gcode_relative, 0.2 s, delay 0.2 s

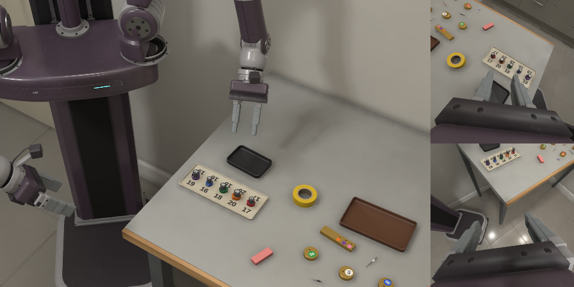R 426 -36 145, -11 67 -73, 92 35 18, 94. L 262 422 146, 62 -21 -75, -32 -95 0, 40. Camera 1432 192 1283, -70 9 -71, 14 99 0

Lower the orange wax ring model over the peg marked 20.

M2
